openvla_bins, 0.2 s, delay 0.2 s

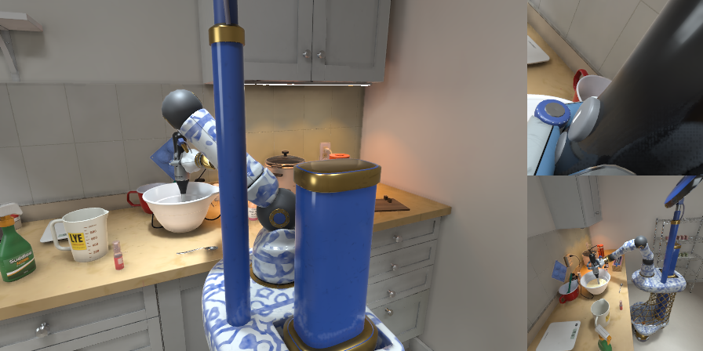R -356 -55 1139, -83 1 56, 55 -22 81, 4, tips 0 -3 142, 12 12 142, -6 7 137. Base. Camera 497, -1 -97 -25

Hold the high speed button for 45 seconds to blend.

126 128 129 128 128 128 0 128 128 128 128 128 128 128 128 128 128 128 128
